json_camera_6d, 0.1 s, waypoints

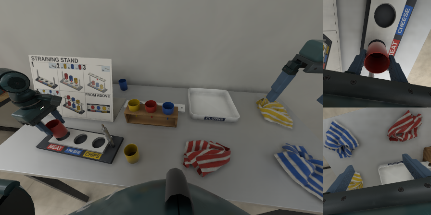R 332 -24 295, 0 73 68, -100 -7 7, 110. L -426 76 486, 0 73 68, -19 67 -71, 49. Base. Head 6 43. Camera 478, 0 -73 -68
{"right": {"position": [0.332, -0.024, 0.295], "rotation": [-0.098, 0.679, -0.728, -0.995, -0.067, 0.072], "gripper": 0.110}, "left": {"position": [-0.426, 0.076, 0.486], "rotation": [0.981, 0.130, -0.143, -0.193, 0.673, -0.714], "gripper": 0.049}, "base": [0.000, 0.000, 0.000], "head": [0.098, 0.750]}

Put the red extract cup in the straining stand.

{"right": {"position": [0.333, -0.024, 0.295], "rotation": [-0.098, 0.679, -0.728, -0.995, -0.067, 0.072], "gripper": 0.110}, "left": {"position": [-0.426, 0.083, 0.493], "rotation": [0.981, 0.129, -0.143, -0.193, 0.673, -0.714], "gripper": 0.046}, "base": [0.000, 0.000, 0.000], "head": [0.093, 0.754]}
